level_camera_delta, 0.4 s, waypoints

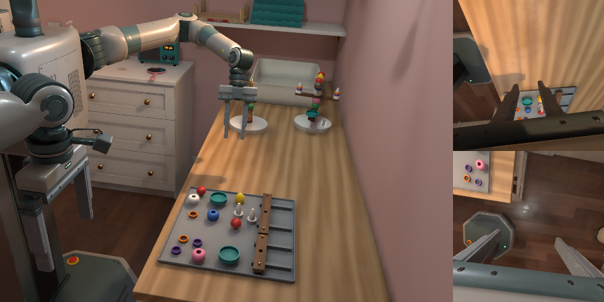R -263 471 532, 0 100 0, -16 0 -99, 128. L 56 561 1172, -3 91 -42, 100 0 -8, 45. Base. Camera 698, 2 47 88, 100 -5 0

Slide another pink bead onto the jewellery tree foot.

R500500500 L468513341499500500500 B500500500
